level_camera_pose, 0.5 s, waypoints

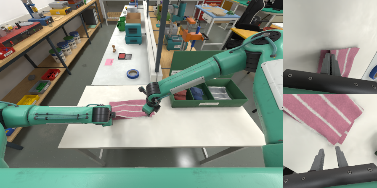R 55 570 348, -2 100 10, 64 -6 77, 30. L -195 614 349, -6 88 47, -13 -48 87, 2. Base. Head 0 49. Camera 640, 0 75 66, 100 0 0
R514642337498600510564494577030 L451654337494588547487452587002 B500500500 E500500

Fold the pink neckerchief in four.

R514645336500600505533495594030 L451654337494588547487452587000
